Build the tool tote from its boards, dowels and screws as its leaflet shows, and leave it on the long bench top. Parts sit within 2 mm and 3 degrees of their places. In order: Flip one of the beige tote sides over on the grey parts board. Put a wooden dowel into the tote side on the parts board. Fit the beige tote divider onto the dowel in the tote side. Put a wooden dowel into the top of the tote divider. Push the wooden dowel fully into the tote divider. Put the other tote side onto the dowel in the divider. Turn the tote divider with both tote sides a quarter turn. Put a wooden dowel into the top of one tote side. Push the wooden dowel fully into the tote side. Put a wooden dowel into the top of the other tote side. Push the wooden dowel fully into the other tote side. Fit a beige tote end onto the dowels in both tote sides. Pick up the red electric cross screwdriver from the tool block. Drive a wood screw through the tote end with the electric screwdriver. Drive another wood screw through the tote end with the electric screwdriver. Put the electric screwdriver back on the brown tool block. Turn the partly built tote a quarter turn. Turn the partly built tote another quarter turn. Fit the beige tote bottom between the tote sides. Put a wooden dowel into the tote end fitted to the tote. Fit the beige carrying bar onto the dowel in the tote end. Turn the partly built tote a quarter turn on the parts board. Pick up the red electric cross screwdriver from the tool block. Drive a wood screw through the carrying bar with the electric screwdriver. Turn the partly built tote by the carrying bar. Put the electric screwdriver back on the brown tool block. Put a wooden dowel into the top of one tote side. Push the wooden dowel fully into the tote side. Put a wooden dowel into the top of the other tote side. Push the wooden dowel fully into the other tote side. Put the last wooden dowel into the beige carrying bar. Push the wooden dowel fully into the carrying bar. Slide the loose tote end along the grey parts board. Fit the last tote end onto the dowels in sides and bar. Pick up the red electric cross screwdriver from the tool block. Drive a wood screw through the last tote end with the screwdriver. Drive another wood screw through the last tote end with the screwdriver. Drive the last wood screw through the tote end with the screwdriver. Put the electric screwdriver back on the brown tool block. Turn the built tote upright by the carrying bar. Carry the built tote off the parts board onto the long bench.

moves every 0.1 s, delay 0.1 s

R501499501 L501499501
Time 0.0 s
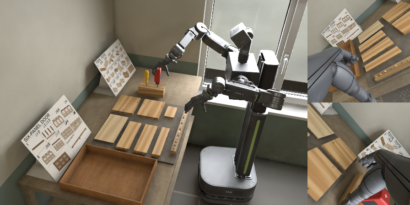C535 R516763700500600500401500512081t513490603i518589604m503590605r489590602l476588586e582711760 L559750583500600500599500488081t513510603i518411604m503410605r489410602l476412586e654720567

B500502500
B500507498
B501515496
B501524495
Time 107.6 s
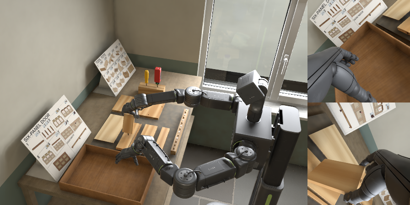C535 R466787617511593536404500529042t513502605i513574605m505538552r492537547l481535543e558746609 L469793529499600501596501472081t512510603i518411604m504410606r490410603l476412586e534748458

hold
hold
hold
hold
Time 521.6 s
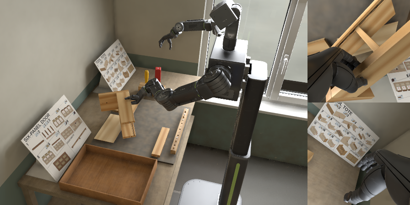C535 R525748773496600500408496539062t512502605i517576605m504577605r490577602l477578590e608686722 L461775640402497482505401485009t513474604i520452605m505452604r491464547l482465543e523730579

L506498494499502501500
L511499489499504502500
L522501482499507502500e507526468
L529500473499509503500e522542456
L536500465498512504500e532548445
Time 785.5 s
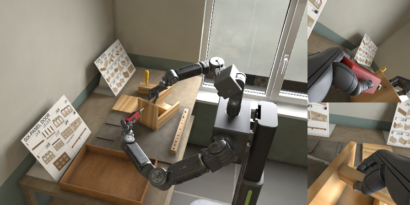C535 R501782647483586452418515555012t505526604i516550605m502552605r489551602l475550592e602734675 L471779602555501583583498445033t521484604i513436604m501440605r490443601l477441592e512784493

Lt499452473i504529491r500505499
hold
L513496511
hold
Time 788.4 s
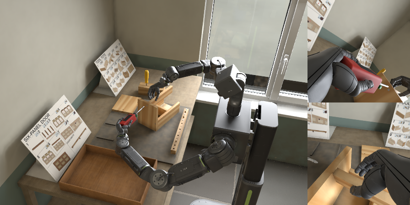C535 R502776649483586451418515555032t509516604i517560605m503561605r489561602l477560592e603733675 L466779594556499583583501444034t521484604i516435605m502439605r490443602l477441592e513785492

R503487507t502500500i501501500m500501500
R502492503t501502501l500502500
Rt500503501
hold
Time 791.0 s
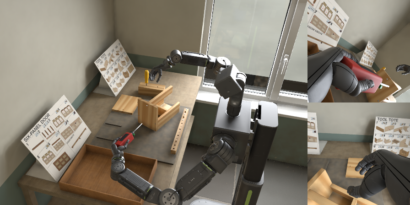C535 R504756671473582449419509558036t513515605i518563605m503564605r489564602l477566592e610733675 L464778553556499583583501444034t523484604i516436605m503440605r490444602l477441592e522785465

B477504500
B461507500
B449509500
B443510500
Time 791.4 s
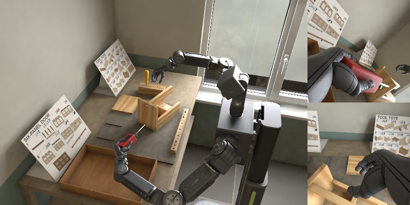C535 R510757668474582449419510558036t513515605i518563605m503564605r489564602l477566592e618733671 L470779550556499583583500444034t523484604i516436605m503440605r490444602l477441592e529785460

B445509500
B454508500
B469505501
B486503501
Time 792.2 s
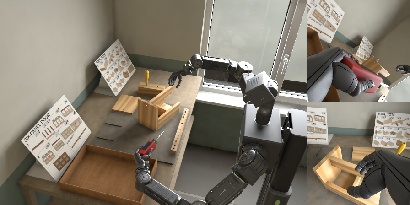C535 R534756655473582449419509558036t513515605i518563605m503564605r489564602l477566592e639733660 L494779537556499583583500444034t523484604i516436605m503440605r490444602l477441592e552785449

R505496497500500501500
R503498498
hold
hold
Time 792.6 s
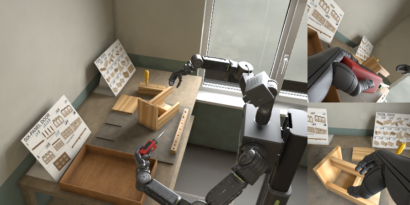C535 R535756655473582449419509558036t513515605i518563605m503564605r489564602l477566592e640733660 L494778537556499583583501444034t523484604i516436605m503440605r490444602l477441592e552785449

hold
hold
R502499505500500501500
R502499514499501502500
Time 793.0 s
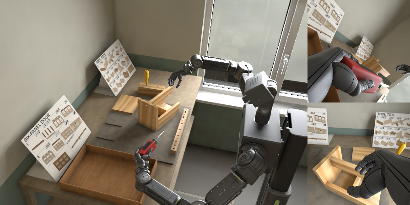C535 R534756655473582449419509557036t513515605i518563605m503564605r489564602l477566592e640733660 L494779538556499583583500444034t523484604i516436605m503440605r490444602l477441592e552785449

R503500528498501504500
R504500540497502506500
R505500551496503508500
R505501556496503509500
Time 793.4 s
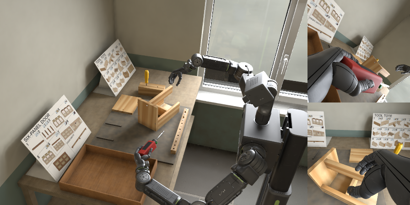C535 R535756663470580447419507558036t513515605i518563605m503564605r489564602l477566592e641735660 L494779537556499583583501444034t523484604i516436605m503440605r490444602l477441592e552785449

R505507555497503509500
R504515549497503508500
R503527537498503506500
R500535524498502504500
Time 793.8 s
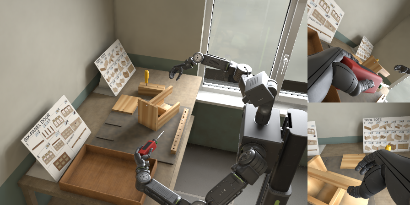C535 R536758682460573445420502560036t513515605i518563605m503564605r489564602l477566592e640737660 L494778538556499583583501444034t523484604i516436605m503440605r490444602l477441592e552785449

R497537510
R495533500500501501500e493505500
R494524494
R495516492
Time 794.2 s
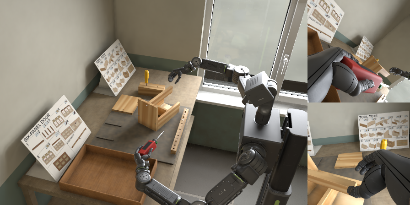C535 R535770688457571444421501561036t513515605i518563605m503564605r489564602l477566592e637741661 L494778538556499583583500444034t523484604i516436605m503440605r490444602l477441592e552785449

R497507493500500501500
hold
hold
hold
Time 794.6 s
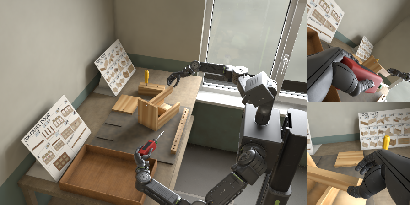C535 R533775686456571444421500562036t513515605i518563605m503564605r489564602l477566592e637741661 L494778538556499583583501444034t523484604i516436605m503440605r490444602l477441592e552785449

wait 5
R500500497
R499503495
R496507492
R494511489
R492513487
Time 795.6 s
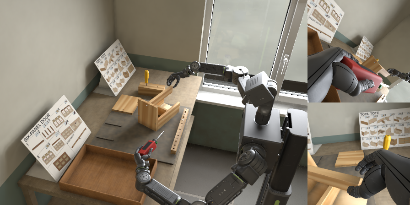C535 R532776685456570444421500562036t513515605i518563605m503564605r489564602l477566592e637741661 L494778538556499583583501444034t523484604i516436605m503440605r490444602l477441592e552785449

R492513488
R494511490
R496507492
R499504495
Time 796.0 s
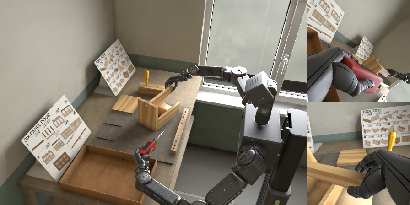C535 R529781681456571444421500562036t513515605i518563605m503564605r489564602l477566592e635742661 L494778538556499583583501444034t523484604i516436605m503440605r490444602l477441592e552785449

hold
hold
hold
Rt500505500i500495500m500495500r500495500l500496500
hold
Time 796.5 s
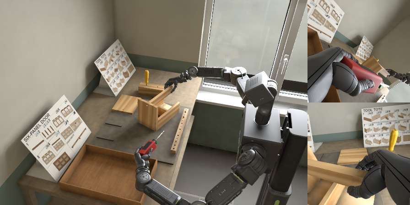C535 R529782680456570444421500562036t513515605i518563605m503564605r489564602l477566592e635743661 L494778538556499583583501444034t523484604i516436605m503440605r490444602l477441592e552785449

Rt500505500i500495500m500495500r500495500l500496500
Rt500504500i500495500m500495500r500495500l500496500
Rt500504500i500495500m500495500r500495500l500496500
Rt500504500i500495500m500495500r500495500l500495500
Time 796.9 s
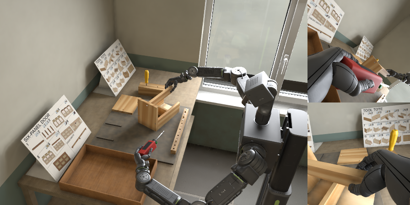C535 R529782680456570444421500562024t513520605i518557605m503558605r489558602l477561592e635743661 L494778538556499583583501444034t523484604i516436605m503440605r490444602l477441592e552785449

Rt500505500i500495500m500495500r500495500l500495500 Lt499455477m500516494r502507498
Rt500505500i500495500m500495500r500495500l500494500
Rt500501500i500499500m500499500r500495500l500494500
Rt502521492i499490496m501495497r500497499l500494500 Lt499455478m502514495r500506498
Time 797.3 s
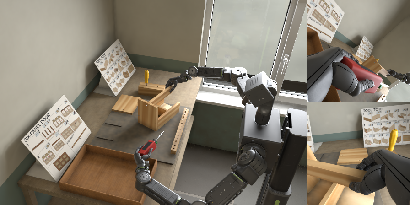C535 R529782680456570444421500562016t513524605i518552606m503552606r489552602l477554592e635743661 L494778538556499583583501444033t523484604i516436605m501440605r491444602l477441592e552785449

Rt505539478i499479490m501490495r501494498 Lt499456478
Rt508548463i499473484m501485492r501491496l501496499 Lt499456479i501525493
Rt508547465i500473485l501495498
Rt509547464i500472484m501484492l502494498
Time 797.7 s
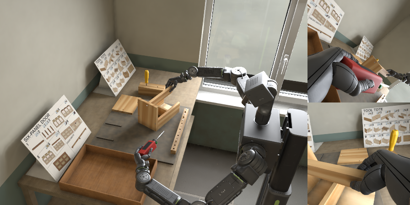C535 R529782680456571444421499561012t512527604i516551605m503551605r489551602l476551592e635743661 L494778538556499583583501444034t523484604i515436605m501440605r490444602l477441592e552785449

Rr501492497l501495499
Ri499472485m499485493
Rm497485493
hold
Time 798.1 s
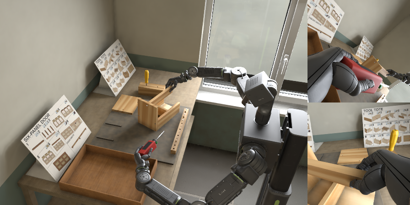C535 R529782680456570444421499561011t513527604i518550605m504551605r490551602l477551592e635743661 L494778538556499583583501444034t523484604i515436605m501440605r490444602l477441592e552785449

R501499499500501499500
Rt508545467i499474486m502487494l502495499
Rt507544469i499475487
Rt507543470r501493497
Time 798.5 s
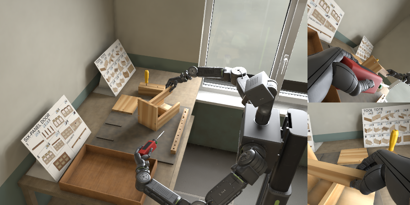C535 R529782680456571444421499561012t513527604i517550605m504551605r490551602l477551592e635743661 L494778538556499583583501444034t523484604i515436605m501440605r490444602l477441592e552785449

Rt507543471
Rm499487494
Rt506544470
hold
hold
Lt498457479
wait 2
R499495496501500499500t507543472i499476488m501488495
R496490493503500497500
R492482487506500495500
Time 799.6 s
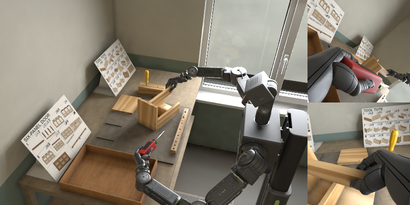C535 R529782680457571445421500561012t513526604i517550605m503551605r490551602l477550592e635742661 L494778538556499583583501444034t523484604i515436605m501440605r490444602l477441592e552785449

R487475482509501492500
R483469476512501490500e482472495
R480466473514501489500e478471493
R479466471515501489500e475471491
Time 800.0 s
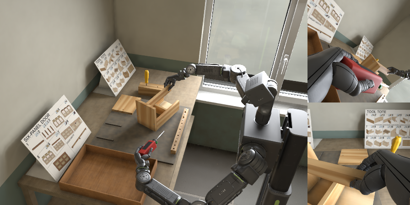C535 R525776676463579451421500561012t513526604i517550605m504551605r490551602l477550592e632737660 L494778538556499583583501444034t523484604i515436605m501440605r490444602l477441592e552785449

R478468470515501489500
R477469469514501489500
R476472467514500489500
R475474466514500489500
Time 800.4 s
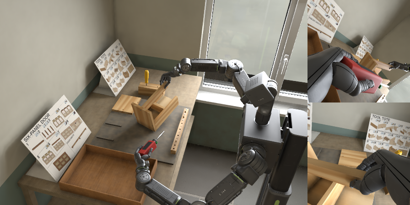C535 R518766667474590466421500561012t513526604i517550605m504551605r490551602l477550592e624728657 L494778538556499583583501444034t523484604i515436605m501440605r490444602l477441592e552785449

R474476465515500489500t506542472r500495498l502495498
R473479464515501488500e455478472
R473481463515501489500
R472484463515501489500
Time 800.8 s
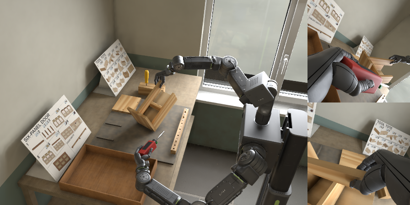C535 R510758656486597482421500561012t513526604i517550605m504550605r490550602l477549592e611718650 L494778538556499583583501444034t523484604i515436605m501440605r490444602l477441592e552785449

R472487463515500489500t506543472l502497499
R473490463514500489500
R474491464514500489500
R478490469512500491500
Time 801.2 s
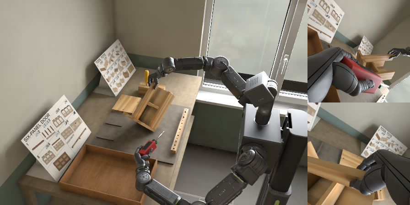C535 R501754646498600497421500561012t514526604i517550605m504550605r490550602l477549592e595713637 L494778537556499583583501444034t523484604i515436605m501440605r490444602l477441592e552785449

R483488475510501493500e468494458
R490484484506501496500t505542473i500476488l501498499e479494468
R497480491e487494477
R501480496501500500500t502540475
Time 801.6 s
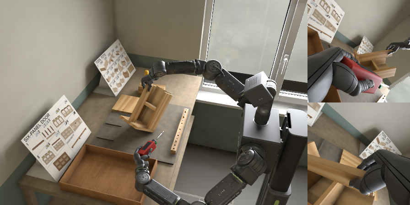C535 R493751636510599511421501562011t516527604i517552606m504551605r490549601l478547591e584711624 L493779537556499583583500444034t523484604i515436605m501440605r490444602l477441592e552785449

R503482499t500538476i499474487l499501500
R502488500r500498500
R502492499t499538477
Ri498475488
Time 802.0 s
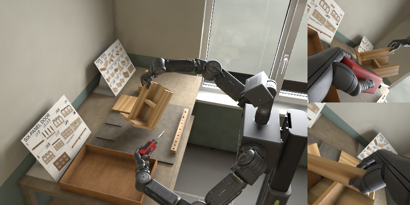C535 R493746635510599511421501562011t517528604i518552606m504551605r490549601l478547591e583710621 L494778537556499583583501444034t523484604i515436605m501440605r490444602l477441592e553785449

R503496499t499537478i497476489r501495498
hold
Rt499536479
hold
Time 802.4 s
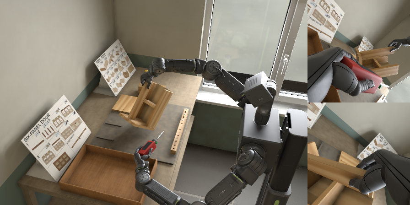C535 R493745635510599511421501562011t516528604i519552606m504551606r490549602l477548591e583710621 L494779537556499583583500444034t523484604i515436605m501440605r490444602l477441592e553785449

R503497500i497477489m499489494r500496499
R504497500t498535480
hold
Rm501490495l501500500
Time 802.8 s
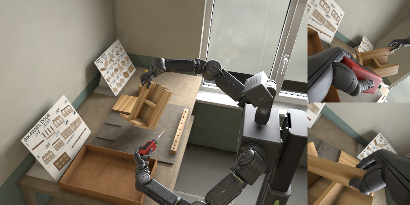C535 R493746635510599512421501562011t515527604i519552606m502551605r490550602l477548591e583710621 L494779537556499583583500444034t523484604i515436605m501440605r490444602l477441592e553785449

Rt499537478r501495498
Rt499538477i497477489
hold
Rt499539476i497475487m502489494
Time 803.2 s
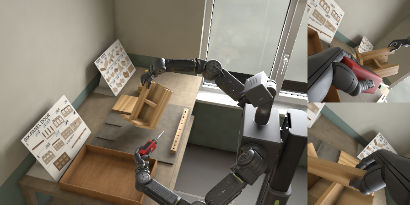C535 R493746635510599512421501562012t515527604i519552606m502551605r490550602l478549591e584709622 L494779537556499583583500444034t523484604i515436605m501440605r490444602l477441592e553785449

Rt500539475i499474486m502488494
Rt500540474i499473486r500495498l499500500
Rt501542472m501487494r500494498
Rt502543471i498473486l500499500
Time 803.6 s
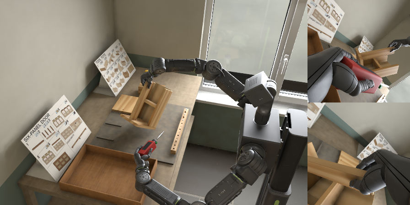C535 R493746635510599512421501562011t514527604i518551605m503551605r490550602l478549591e584709622 L494779537556499583583500444034t523484604i515436605m501440605r490444602l477441592e553785449

Rt502543470i498472485m501487493l501498500
Lt497457480m502515494
Rt502543471i498473485m500486493
hold
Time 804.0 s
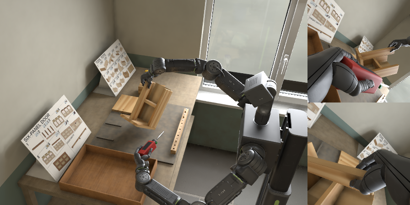C535 R493746635510599512421501562011t514527604i518551606m504551605r490550602l478549592e584709622 L494779537556499583583500444034t523484604i515436605m501440605r490444602l477441592e553785449

hold
Rm502488494l501498499
Rt501542472i498473486
hold
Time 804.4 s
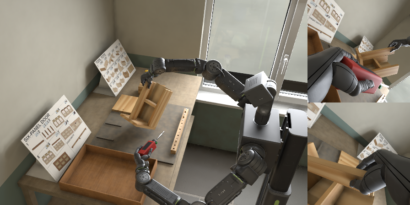C535 R493746635510599511421501562011t514527604i518552605m502551605r490549602l478548591e584709622 L494779537556499583583500444034t522484604i515436605m502440605r490444602l477441592e553785449

hold
hold
hold
hold
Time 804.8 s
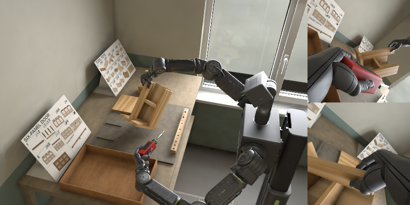C535 R493746635510599511421501562011t514527604i518551605m504551605r490550602l478549591e584709622 L494779537556499583583500444034t522484604i515436605m502440605r490444602l477441592e553785449

hold
hold
hold
hold
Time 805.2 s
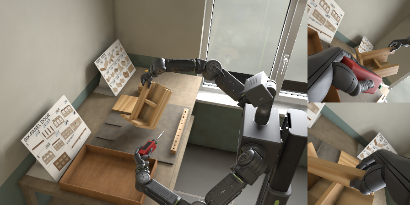C535 R493746635510599511421501562011t514527604i518551605m504551605r490550602l478549591e584709622 L494779537556499583583500444034t522484604i515436605m502440605r490444602l477441592e553785449

hold
hold
hold
hold
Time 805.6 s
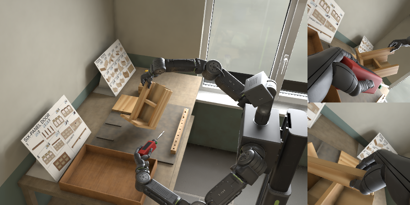C535 R493746635510599511421501562011t514527604i518551605m504551605r490550602l478549591e584709622 L494779537556499583583500444034t522484604i515436605m502440605r490444602l477441592e553785449

R503496498500498500500
R504496497500495500500
R505496495501489500500
R506496493501485501500
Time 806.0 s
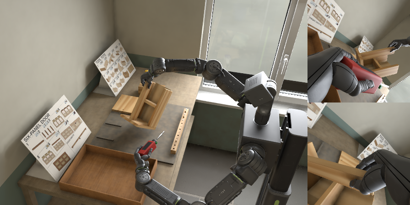C535 R493746635510599512420501560011t514527604i518551605m504551605r490550602l478549591e584709622 L494779537556499583583500444034t522484604i515436605m502440605r490444602l477441592e553785449

R507496491500481501500
R508495489500479501500t500542473r501493497l502499500
R508495488500478500500
R508496488500478500500e510502513
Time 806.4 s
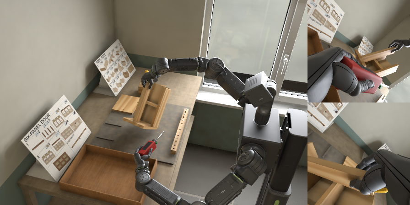C535 R494745632507599514410500543012t514527604i518551605m504551605r490550602l479549591e588709627 L494779537556499583583500444034t522484604i515436605m502440605r490444602l477441592e553785449

R507496489500478500500e508503511
R507496489500478501500e507504511
R507497489500478501500e506506510
R507499490500480500500e504507509
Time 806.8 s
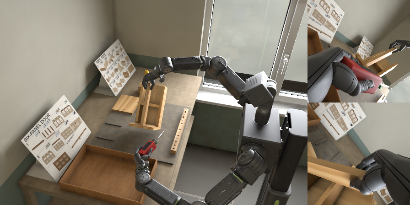C535 R496745629502599516402500517012t513527604i519551605m504551605r490550602l480550592e592709632 L494779537556499583583500444034t522484604i515436605m502440605r490444602l477441592e553785449

R506504492500484500500i497474486r500494497l499499499e502508508
R504508492501489500500e500509506
R503511489503494500500e497505501
R502512483506497500500e494500494
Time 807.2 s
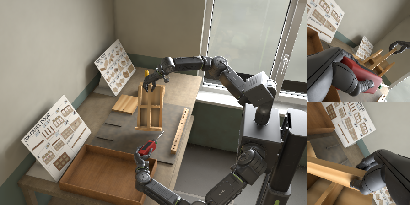C535 R497747626499599517400499497012t513527604i519551605m504551605r489550602l479550591e594712636 L494779537556499583583501444034t522484604i515436605m502440605r490444602l477441592e553785449

R500510472510499499500e489493484
R500507462514500499500e484489476
R499505454517500499500e480485467
R498507451518500499500e477486462
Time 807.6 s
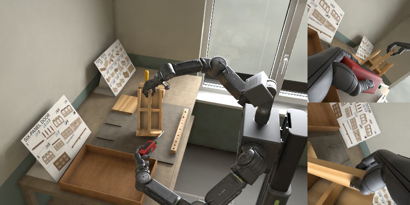C535 R496752619499596527400501494012t513527604i519551605m504551605r489550602l479550591e592710632 L494779538556499583583500444034t522484604i515436605m502440605r490444602l477441592e553785449

R497510450519500498500e475489456
R497513452519500498500e475493454
R498515456518500498500e476497455
R499515461516500499500e479501458
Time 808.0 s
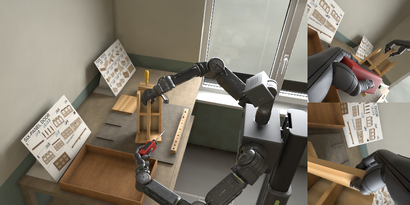C535 R495754604501589545400503495012t513527604i519551605m504551605r489550602l479550591e584705619 L494778537556499583583501444034t522484604i515436605m502440605r490444602l477441592e552785449

R499514468513500499500e482504464
R500513474511499499500e485505469
R500511479509499499500e487506474
R500510482508499499500e489507476
